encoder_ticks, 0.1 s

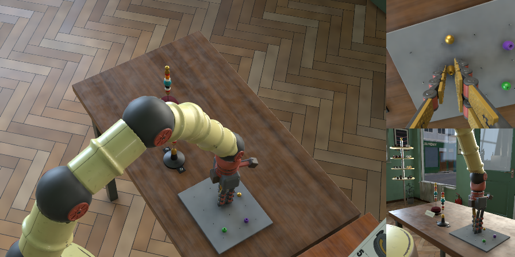R joints 16 31 31 85 0 33 -160, 606 -158 28, 0 0 -100, -58 -81 0, 14. Torso joints 264. Camera -192 -575 1602, 49 33 -81, 58 -82 2
2224,2402,2405,3010,2049,2422,229,14,264

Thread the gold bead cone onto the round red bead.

2223,2384,2399,3019,2050,2438,236,0,264
